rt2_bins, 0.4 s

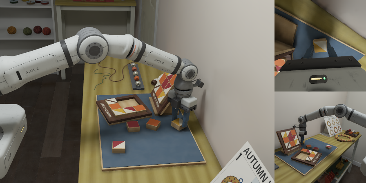R 758 223 45, -1 0 -100, 63 -77 0, 45. Base. Camera 533 -905 780, 4 88 -47, 100 -2 4

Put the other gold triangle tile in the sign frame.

0 93 139 159 129 127 152 170 128 128 128
